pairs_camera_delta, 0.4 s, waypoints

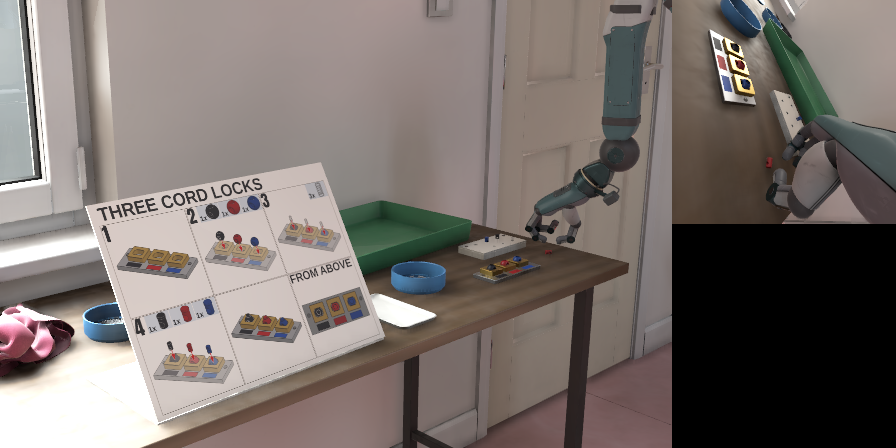R 447 42 1895, 2 90 43, -96 -10 25, 8, tips 17 31 106, 18 63 108, 7 44 74. Base. Camera 563, 0 -96 -27

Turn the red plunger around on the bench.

position x=-5 y=+3 z=-2 rotation rx=-11.5 ry=+15.0 rz=+17.0 grip=+1 thumb thumb_x=+0 thumb_y=-1 thumb_z=+0 index index_x=+0 index_y=+0 index_z=+0 middle middle_x=+0 middle_y=+0 middle_z=-1 | base forward=+0 left=+0 turn_left=+0.0
